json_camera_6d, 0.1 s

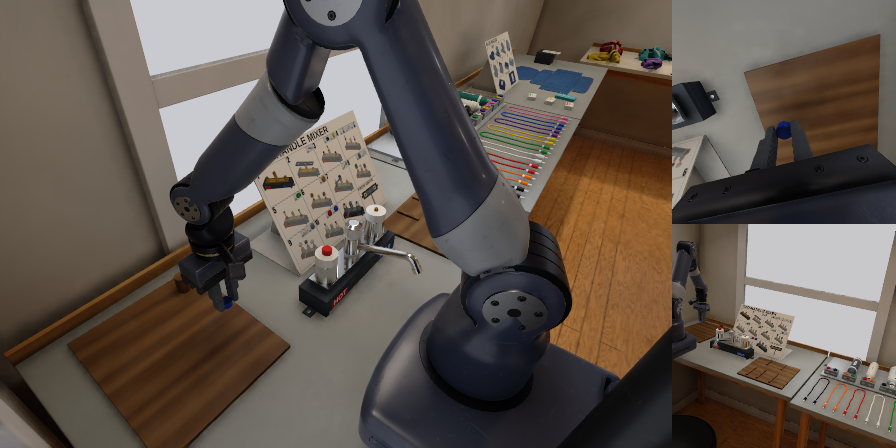R -200 136 666, -3 79 61, -59 47 -66, 21. Base. Camera 655, 3 -79 -61
{"arm": {"position": [-0.200, 0.136, 0.666], "rotation": [0.808, 0.379, -0.451, -0.589, 0.474, -0.655], "gripper": 0.021}, "base": [0.000, 0.000, 0.000]}

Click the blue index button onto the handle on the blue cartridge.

{"arm": {"position": [-0.164, 0.105, 0.685], "rotation": [0.807, 0.378, -0.453, -0.589, 0.479, -0.651], "gripper": 0.010}, "base": [0.000, 0.000, 0.000]}
